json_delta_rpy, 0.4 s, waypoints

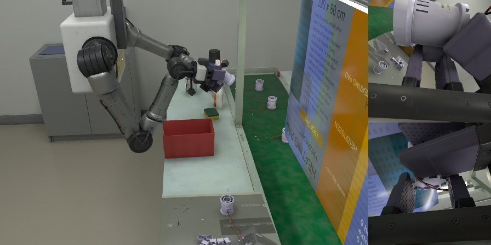R 489 -94 1184, 96 17 -21, -17 98 0, 48. L 476 -93 1134, 26 -96 14, -74 -10 67, 21. Base. Camera 327 -1498 1712, 1 88 -47, 100 -3 -4

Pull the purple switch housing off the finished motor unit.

{"right": {"position": {"x": 6.9, "y": 0.4, "z": 7.7}, "rotation": {"roll": 0.0, "pitch": -0.2, "yaw": -0.1}, "grip": 0.41}, "left": {"position": {"x": -0.3, "y": -0.1, "z": -0.4}, "rotation": {"roll": 0.0, "pitch": 0.0, "yaw": -0.1}, "grip": 0.00}, "base": {"forward": -0.1, "left": 0.1, "turn_left": 0.0}}
